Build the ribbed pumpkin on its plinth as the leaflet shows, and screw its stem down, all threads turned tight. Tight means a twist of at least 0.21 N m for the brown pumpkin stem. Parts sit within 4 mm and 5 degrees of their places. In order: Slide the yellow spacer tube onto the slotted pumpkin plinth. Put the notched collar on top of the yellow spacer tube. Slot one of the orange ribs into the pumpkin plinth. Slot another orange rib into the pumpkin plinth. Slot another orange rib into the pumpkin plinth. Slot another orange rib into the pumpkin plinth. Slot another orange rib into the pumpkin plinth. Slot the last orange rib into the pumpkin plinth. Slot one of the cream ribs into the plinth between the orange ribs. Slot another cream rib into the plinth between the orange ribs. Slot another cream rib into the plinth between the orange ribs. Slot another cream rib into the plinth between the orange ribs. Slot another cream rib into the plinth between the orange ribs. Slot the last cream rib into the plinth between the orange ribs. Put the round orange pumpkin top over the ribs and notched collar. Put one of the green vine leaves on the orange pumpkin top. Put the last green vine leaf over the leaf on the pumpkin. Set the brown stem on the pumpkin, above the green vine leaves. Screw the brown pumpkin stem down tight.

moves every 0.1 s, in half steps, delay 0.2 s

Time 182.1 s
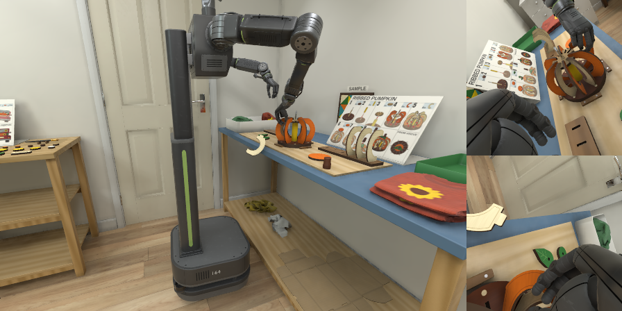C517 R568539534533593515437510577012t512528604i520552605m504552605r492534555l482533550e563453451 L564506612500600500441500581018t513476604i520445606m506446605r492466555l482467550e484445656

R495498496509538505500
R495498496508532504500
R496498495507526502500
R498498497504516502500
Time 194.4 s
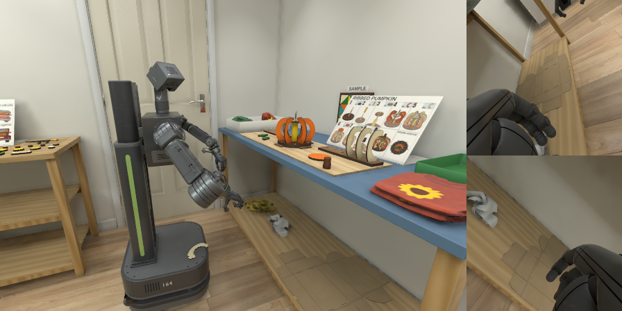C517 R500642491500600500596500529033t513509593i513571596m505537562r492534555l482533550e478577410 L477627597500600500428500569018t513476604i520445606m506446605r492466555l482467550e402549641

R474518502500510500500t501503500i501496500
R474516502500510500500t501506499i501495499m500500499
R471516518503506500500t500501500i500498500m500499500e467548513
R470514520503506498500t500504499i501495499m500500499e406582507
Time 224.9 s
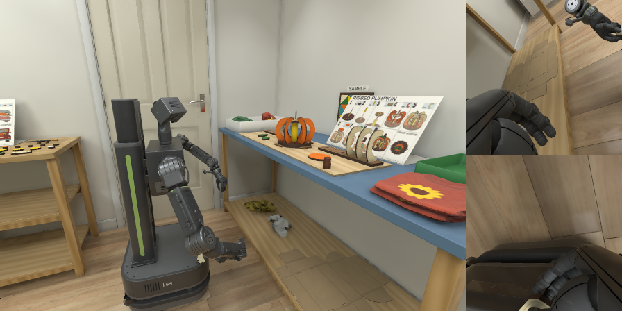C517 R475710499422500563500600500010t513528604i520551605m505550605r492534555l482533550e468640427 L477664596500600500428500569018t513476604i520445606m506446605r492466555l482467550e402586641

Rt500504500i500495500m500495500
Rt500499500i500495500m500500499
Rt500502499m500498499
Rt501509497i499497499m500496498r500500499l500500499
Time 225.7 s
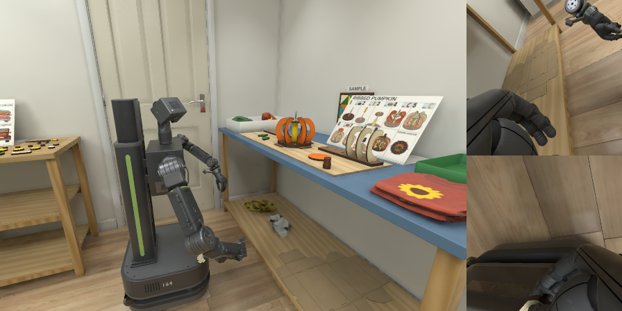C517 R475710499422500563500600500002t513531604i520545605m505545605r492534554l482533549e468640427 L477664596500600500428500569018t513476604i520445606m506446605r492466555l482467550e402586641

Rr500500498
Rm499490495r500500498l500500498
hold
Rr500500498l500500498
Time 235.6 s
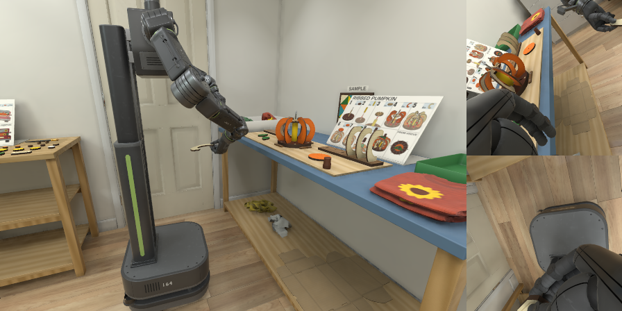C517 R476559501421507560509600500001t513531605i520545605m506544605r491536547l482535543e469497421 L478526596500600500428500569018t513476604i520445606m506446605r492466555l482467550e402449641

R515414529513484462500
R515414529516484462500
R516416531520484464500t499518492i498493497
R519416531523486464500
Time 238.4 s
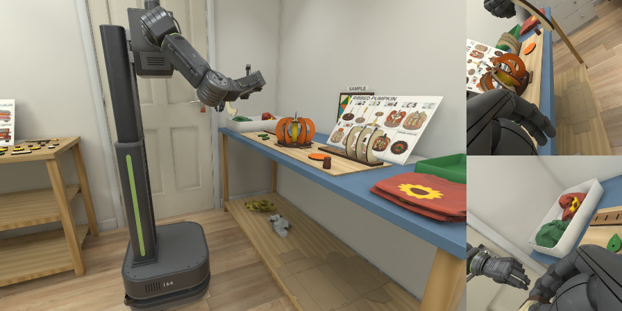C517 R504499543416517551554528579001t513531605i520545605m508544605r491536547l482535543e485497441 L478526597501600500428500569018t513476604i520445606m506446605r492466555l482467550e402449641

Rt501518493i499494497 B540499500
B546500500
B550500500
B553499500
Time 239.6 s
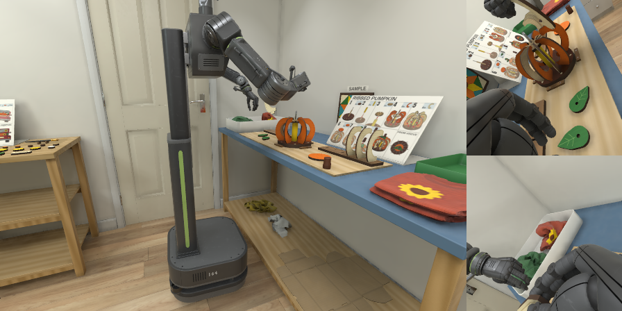C517 R559499559416516551554529579001t514531605i520545605m507544605r491536547l482535543e538497456 L533526613500600500428500569018t513476604i520445606m506446605r492466555l482467550e455448656

hold
hold
hold
hold
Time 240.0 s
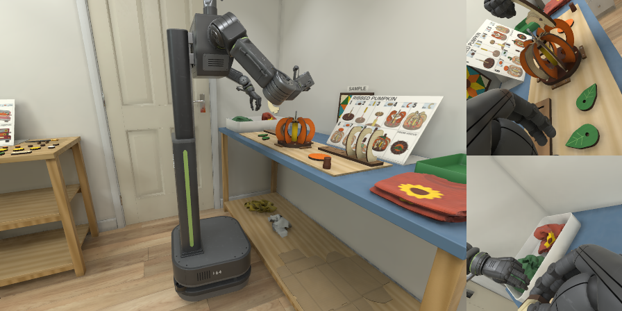C517 R562499559416517551554529579001t514531605i520545605m507544605r491536547l482535543e543497457 L536526613500600500428500569018t513476604i520445606m506446605r492466555l482467550e460448658

hold
hold
hold
hold
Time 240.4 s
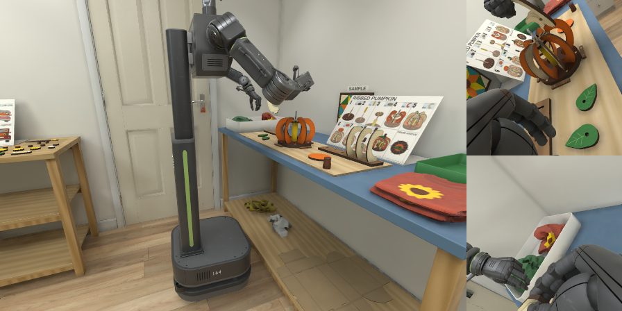C517 R562499560416516551554529579001t514531605i520545605m507544605r491536547l482535543e543497457 L537526613500600500428500569018t513476604i520445606m506446605r492466555l482467550e461449658

L499492488502508496500t500501500i500499500m500499500
L504486479503516490500
L509474460502532480500
L513464445504546472500
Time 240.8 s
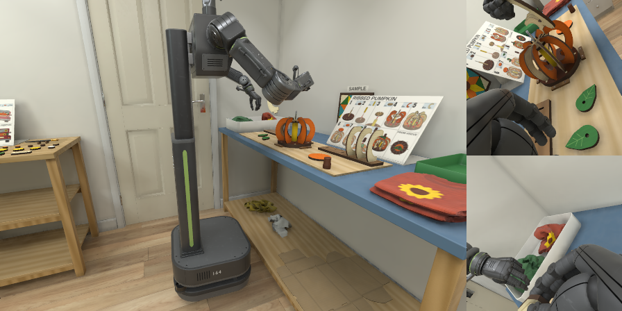C517 R562499559416517551554529579001t514531605i520545605m507544605r491536547l482535543e543497457 L537526613502600500429501571019t513476604i520445606m506445605r492466555l482467550e461449658

L514456431501556466500
L515452425498562461500
L517450424494564459500
L518450425491566459500
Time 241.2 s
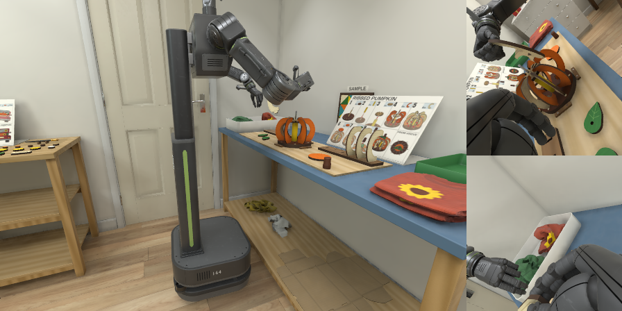C517 R562499560416516551554529579001t514531605i520545605m507544605r491536547l482535543e543497457 L540519603519598499453510588020t513477604i520444606m506445605r492466555l482467550e463449658

L518452425488566461500
L521452426483566462500
L521452426477566464500
Ri499495499 L522450427474566467500e569530487
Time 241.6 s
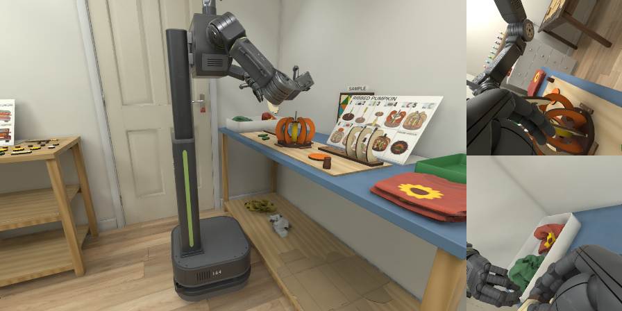C517 R562499559416516551554529579001t514531605i520545605m507544605r491536547l482535543e543497457 L543510589538591482495522598020t513477604i520444606m506445605r492466555l482467550e468450657

L522452430472564471500e575532482
L521456436472558474500e577530478
L515466448477546480500
L510476464483532488500
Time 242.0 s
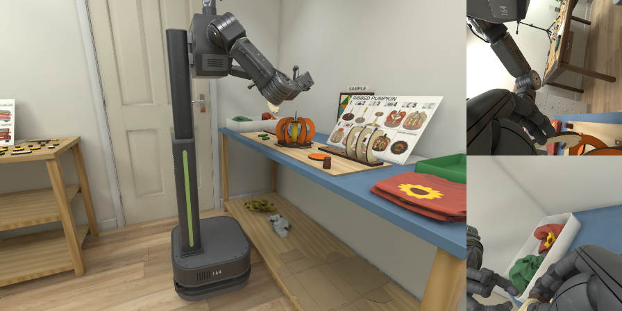C517 R562499559416516551554529579001t514531605i520546606m507544605r491536547l482535543e543497457 L548502576541578452538533586020t513477604i520444606m506445605r492466555l482467550e479455655

L504486479
hold
L498498497499502498500
hold
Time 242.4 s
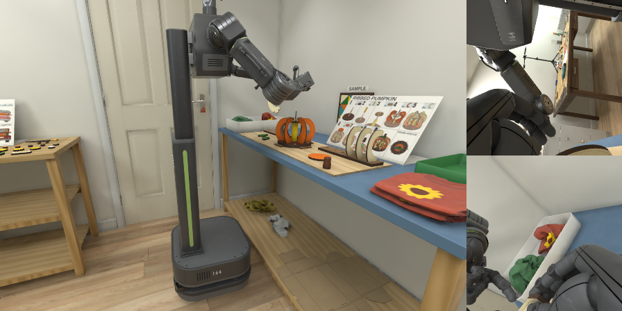C517 R562499559416516551554529579001t514531605i520546606m507544605r491536547l482535543e543497457 L549497569536570438556537574020t513477604i520444606m506445605r492466555l482467550e488459652

hold
L501510492495496496500
L505520484489494496500
L509528475489494496500
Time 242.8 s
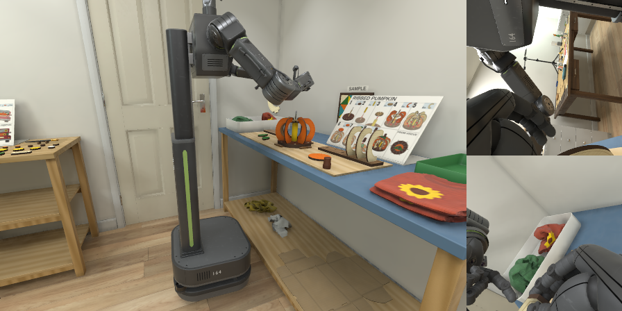C517 R562499559416516551554529579001t514531605i520546606m507544605r491536547l482535543e543497457 L549497569536569437556538574020t513477604i520444606m506445605r492466555l482467550e488459652

L512530470493496498500t500498500i500504500m500503500e514542482
L514528469t500495500i500507500m500505500
L512524473m500505500
Rt500518492i499494497 L508514484t500496500i500507499m500506500
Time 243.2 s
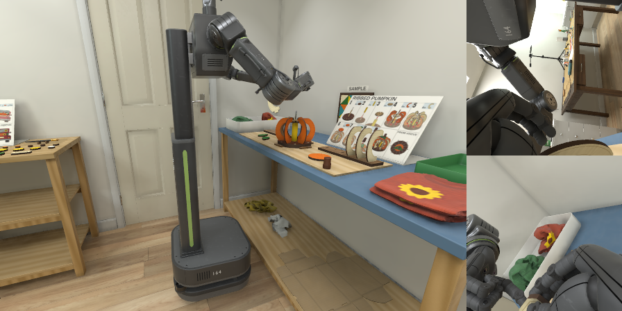C517 R562499559416517551554529579001t514531605i520546606m507544605r491536547l482535543e543497457 L551502565539565435555541573018t513476604i520446606m506446605r492466555l482467550e489464650

Lt500496500i500507499m500506500
Lt500496500i500506500m500506500
Lt500496500i500505500m500506500
L499500498t500494498i499503498m499504498
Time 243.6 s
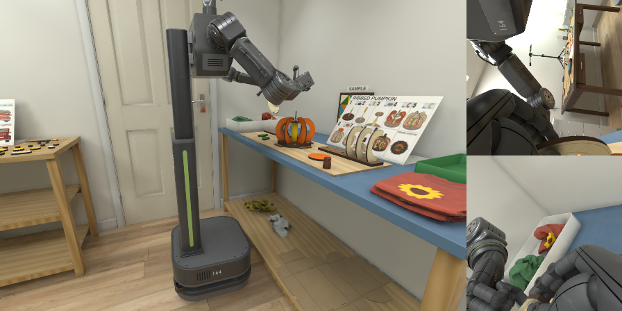C517 R562499559416516551554529579001t514531604i521546605m507544605r491536547l482535543e543497457 L553505562539565435555541573005t513471604i520454605m506453606r492466555l482467550e492468648

Lt502479491i497510495m499509494r500500498l500500499
Lt505467481i496515491m498515489l500500498
Lt506465479i495518491m498517489r500500497
Li496519490m498518489l501500498
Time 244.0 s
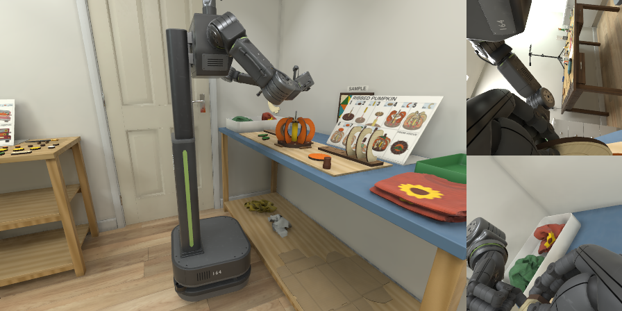C517 R562499559416517551554529579001t514531604i521545605m507544605r491536547l482535543e543497457 L553505562539565435555541573001t513469604i520456605m506455605r492466555l482467549e492468648

Lt505467480r500500498l501500498
Lr500500498
Lr500500498l500500498
hold
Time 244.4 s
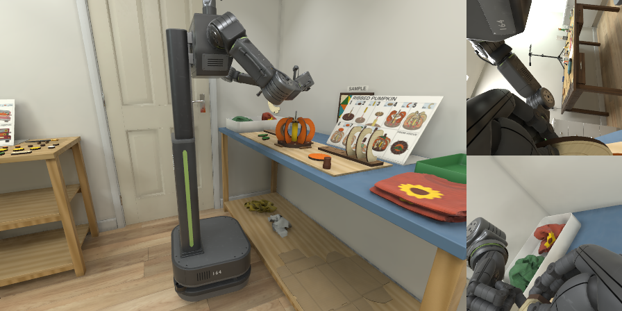C517 R562499559416516551554528579001t514531604i521546605m507544605r491536547l482535543e543497457 L553505562539565435555541573000t513468604i519455605m505455605r492466552l483467547e492468648

Rt500514496i499496499m497492496 Lr500500498l500500498
R499498498t500505499i500499500m499497499
R500498497t500499500i500501500m501500500
Rm501501500 Lr500499498l500499499
Rt500498499i500502499m501502499
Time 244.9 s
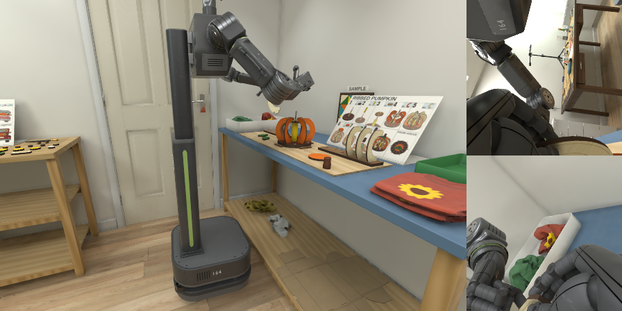C517 R562499559416516551554528579002t514531605i521546605m506545605r491536547l482535543e543497457 L553505562539565435555541573000t512468604i519455605m505455605r492466549l482467544e492468648

Rt500498499i500503499m500502499
Rt500495500i500506500m501507499r500499501l500499501
Rt499491500i500509501m500511500r500500503l500500502
R500498497t499494501i499508501m499510501r500498505l500498504
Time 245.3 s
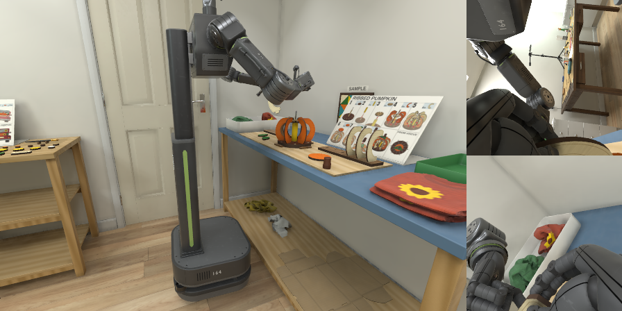C517 R563499559416516551554529579007t514528604i521548604m508547604r491536547l482535543e543497457 L553505562539565435555541573000t512468604i519455605m505455605r492465548l482466544e492468648

R511496491t499496500r500499503l500499502
R527494482m498502500r500498503l501498504
R544490471m498500500r500499503l501499503
R557488463l501500503
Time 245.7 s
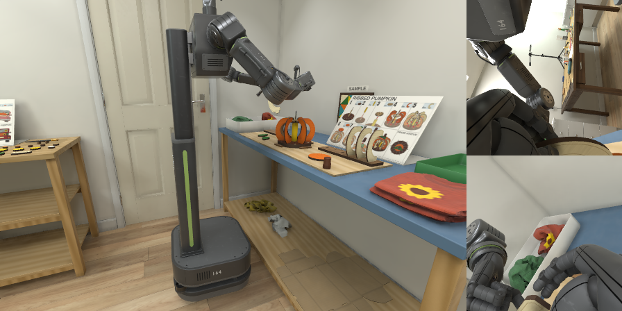C517 R564499558416516551554529579024t513521605i520557605m507558605r491534551l481534546e543496457 L553505562539565435555541573000t512468604i519455605m505455605r492465548l482466544e492468648

R565486457l500500502
R566486451499500496500r500500502
R557490433492500486500e524460472
R550496411484500472500e521446443
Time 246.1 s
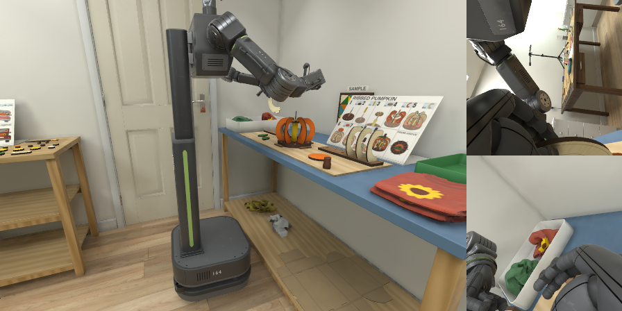C517 R574497552416516551554529579024t513521604i520557605m505557605r491533554l482533550e546494457 L553505562539565435554541573000t512468604i519455605m505455605r492465548l482466544e492468648

R544502390478500462500e513436422
R541506377473500455500e504428414
R539506371472500454500e493430416
R541506370470500452500e486438423 Li495520489r499499499l500499499
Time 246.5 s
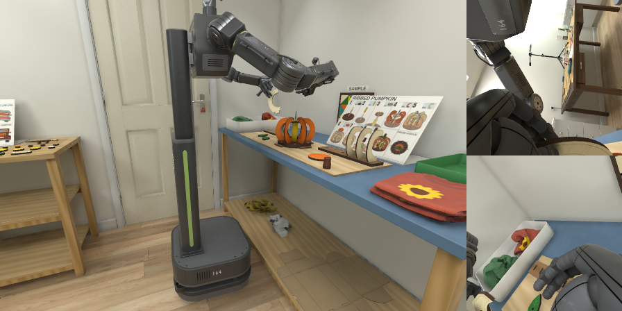C517 R584497536420536549559527576024t513521604i520557605m505557605r491533556l482533550e549485448 L553505562539565435554541573000t512468604i519455605m505455605r492465548l482466544e492468648

R539508371470498452500e479444430
R540508373470498452500
R540508373470498452500
R539510374472500451500
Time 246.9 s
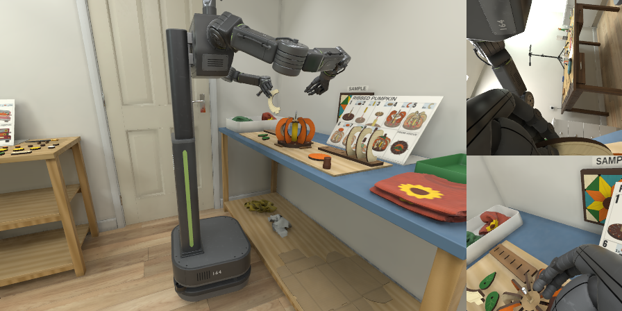C517 R592500512435565540566522572024t513521604i520557605m505557605r491533556l482533550e546474433 L553505562539565435555541573000t512468604i520456605m505455605r491465547l482465543e492468648

R537508372471500449500
R536510373469500451500
R539510374469500451500
R537512375470500452500
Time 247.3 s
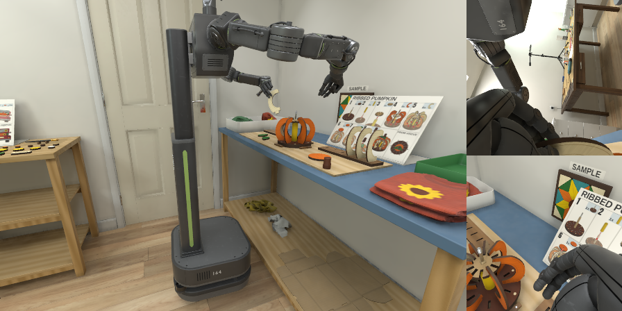C517 R600503489459587526572513568024t513521604i520557605m505557605r491533556l482533550e539465422 L553505562539565435555541573000t512468604i520456605m505455605r491465547l482465543e492468648

R535512379472500454500
R531510387472500458500
R525508412479500466500
R516504439484500477500
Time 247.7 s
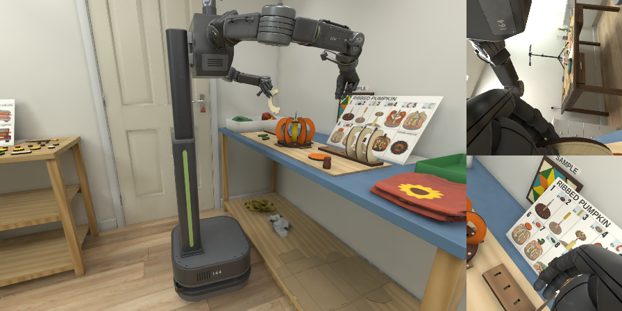C517 R607505466486599509574504567024t513521604i520557605m505557605r491533556l482533550e531457414 L553505562539565435555541573000t512468604i520456605m505455605r491465547l482465543e492468648

R508502468492500486500
hold
hold
hold
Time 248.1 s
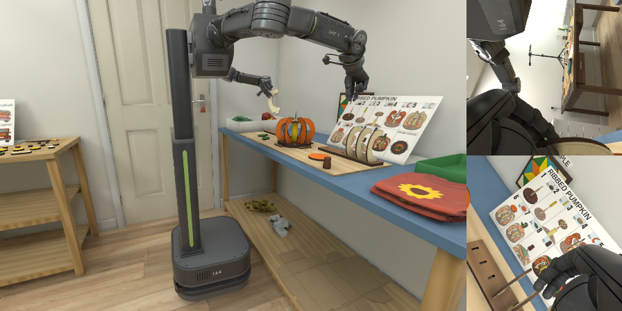C517 R611506455500600501575500567024t513521604i520557605m505557605r491533556l482533550e527451411 L553505562539565435554541573000t512468604i520456605m505455605r491465547l482465543e492468648

hold
hold
R496498501
R494498502
hold
R494496502
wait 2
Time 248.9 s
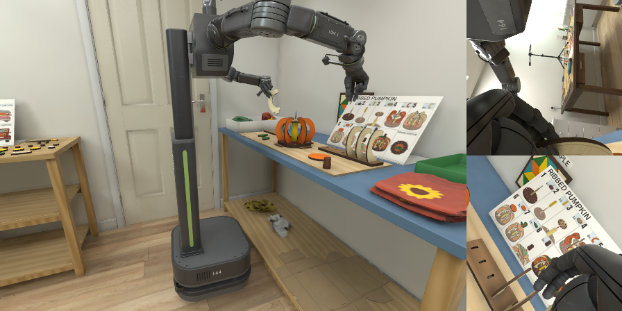C517 R611506455500600500575500567024t513521604i520557605m505557605r491533556l482533550e526451411 L553505562539565435555541573000t512468604i520456605m505455605r491465547l482465543e492468648

hold
Li494521489r500499500
Le492518496
Le484540489
Le479556483
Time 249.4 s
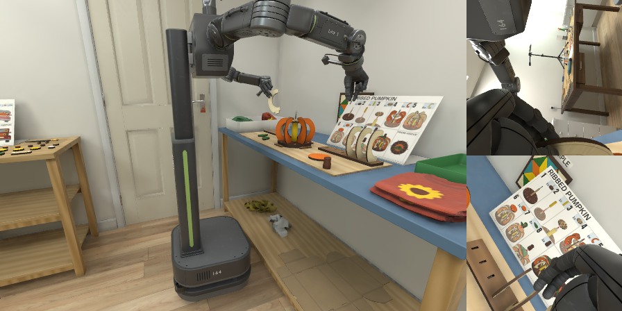C517 R610506455500600500575500567024t513521604i520557605m505557605r491533556l482533550e526450411 L553505562539565435554541573000t512468604i520456605m505455605r491464547l482465543e492468648

Le477560477
Le479562473
L494498495502496499500e478556474
L489494483506488501500e479536486
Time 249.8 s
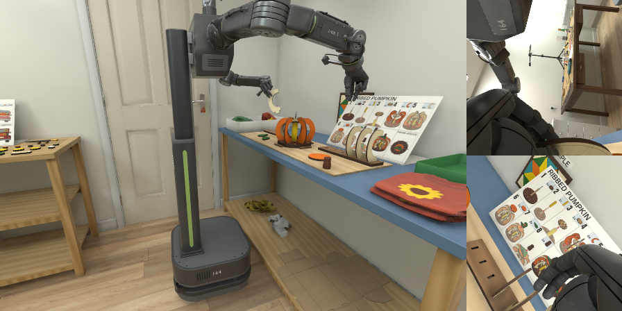C517 R610506455500600500575500567024t513521604i520557605m505557605r491533556l482533550e526450411 L553505562539565435555541573000t512468604i520456605m505455605r491464547l482465543e489476646

L479488460514474505500
L471484434523456510500
L468490413528442514500
L477506409525440513500
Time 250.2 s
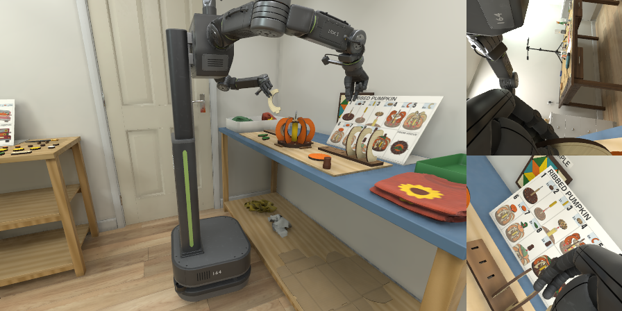C517 R610506455500600500575500567024t513521604i520557605m505557605r491533556l482533550e526451411 L552504559543568440549538578000t512468604i520456605m505455605r491464547l482465543e485483643

L491522411521440514500
L516550419518440517500
R498500501 L538578428516440518500t505467481i495521487
L549596439516446518500
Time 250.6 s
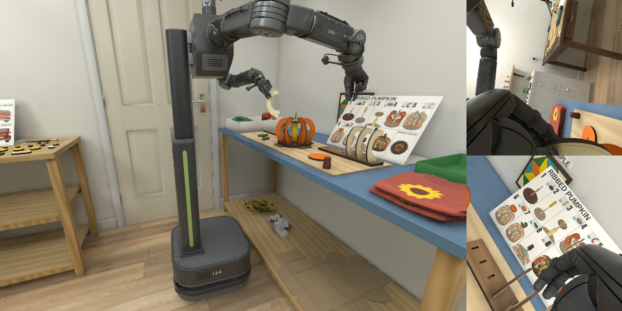C517 R610506455500600500575500566024t513521604i520557605m505557605r491533556l482533550e526451411 L549507545551580470516525595000t512468604i520456605m505455605r491464547l482465543e491482641

L548600448515452516500
L539584462513464513500
L526560475507474509500
L513534487
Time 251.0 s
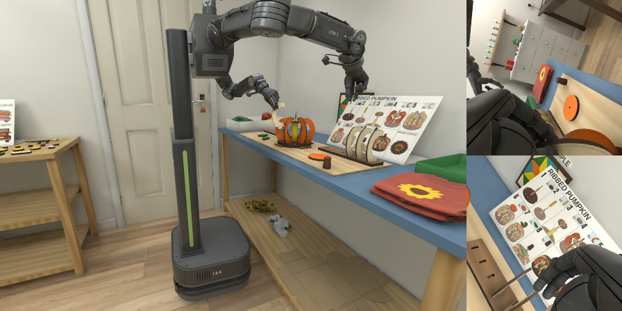C517 R611506455500600500575500567024t513521604i520557605m505557605r491533556l482533550e526451411 L557522534548588495481516597000t512468604i519456605m505455605r491464547l482465543e496499622

L504516495502494503500
hold
L497500500502500499500
hold
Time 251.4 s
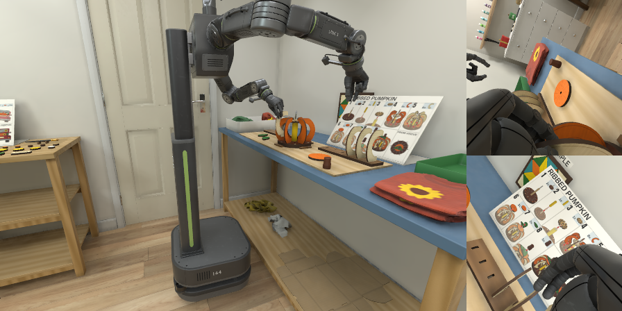C517 R610506455500600500575500567024t513521604i520557605m505557605r491533556l482533550e526451411 L560530531543590503469511594000t511468604i519457605m505455605r491464547l482465543e497503614

hold
L508510507496500498500
L518520514493498498500
L522528516493498498500
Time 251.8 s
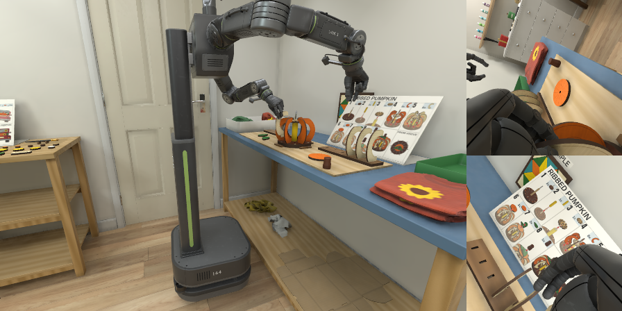C517 R610506455500600500575500566024t513521604i520557605m505557605r491533556l482533550e526451411 L560530531544590504469511594000t511468604i519457605m505455605r491464547l482465543e497504614

L518528514494498499500
L511518507
L502508503
hold
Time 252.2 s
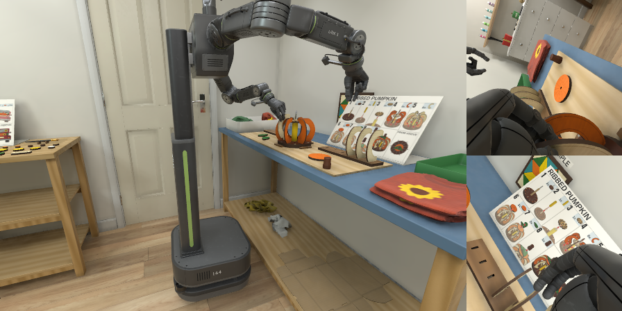C517 R610506455500600500575500567024t513521604i520557605m505557605r491533556l482533550e526451411 L564535532544590501468515594000t511468604i519457605m505455605r491464547l482465543e496504615

hold
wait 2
Lt507467481
L498498504
hold
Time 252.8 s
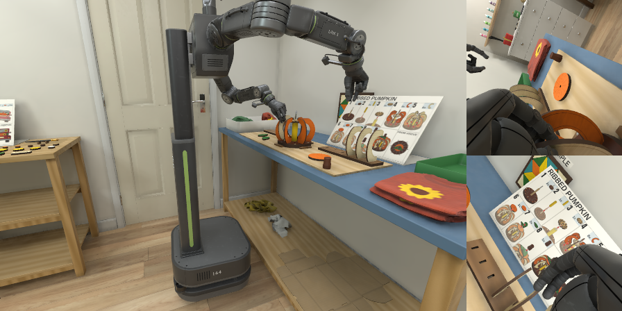C517 R610506455500600500575500567024t513521604i520557605m505557605r491533556l482533550e526451411 L565536533544590501468515593000t511468604i519457605m505455605r491464547l482465543e496504615

hold
hold
L497500502
L497504502
L497510502502502499500
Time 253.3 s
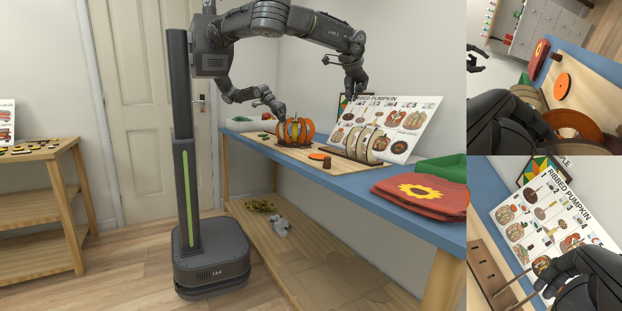C517 R610506455500600500575500567024t513521604i520557605m505557605r491533556l482533550e526451411 L565536533544590501468515593000t512468604i519457605m505455605r491464547l482465543e496504615

L496516501
L497514500
hold
hold
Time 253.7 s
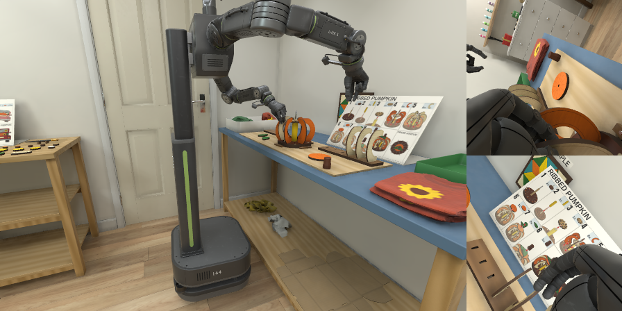C517 R610506455500600500575500567024t513521604i520557605m505557605r491533556l482533550e526451411 L565537533545589501469515594000t512468604i519457605m505455605r491464547l482465543e495504615

hold
hold
L500500503
L500498503
L501496502
